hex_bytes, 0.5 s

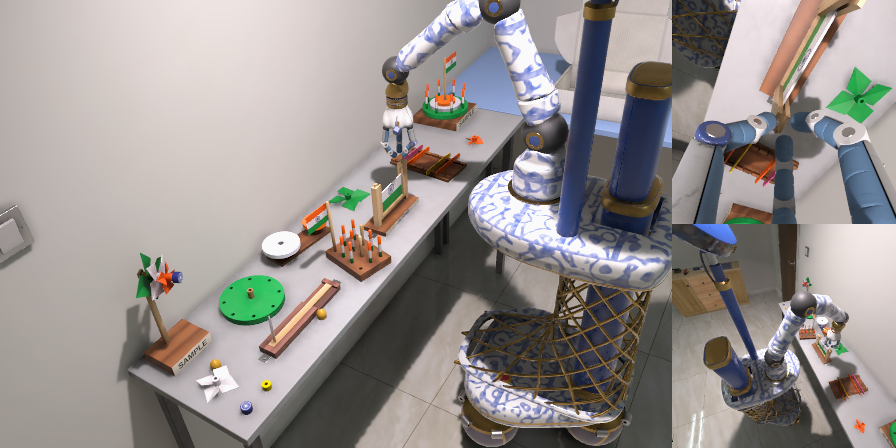R 90 910 1579, -1 100 0, -81 0 59, 16, tips 0 -17 147, 14 8 147, -14 8 146. Base. Camera 1106, -6 59 81, 99 11 0

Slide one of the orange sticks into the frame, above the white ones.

22478A9157D97FA863E2E800800800800800800800800800800800800
